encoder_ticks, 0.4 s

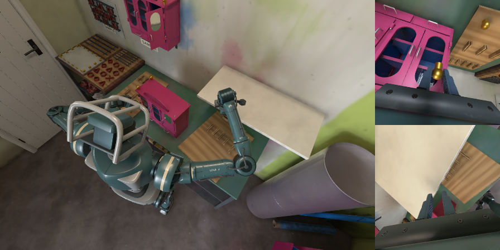R joints 118 66 -86 103 93 -96 -79, 473 -338 466, 42 0 -91, -82 -44 -37, 22. L joints 39 74 -49 133 46 -55 47, 456 242 240, 67 -25 -70, 29 96 -6, 25. Torso joints 496. Base. Camera -138 -344 1234, 48 16 -86, 36 -93 3
3394,2801,1066,3225,3110,951,1153,22,2489,2892,1492,3558,2572,1423,2582,25,496,0,0,2048

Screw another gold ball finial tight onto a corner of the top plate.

3394,2802,1066,3226,3110,951,1153,22,2629,2746,1532,3632,2657,1187,2654,22,496,0,0,2048
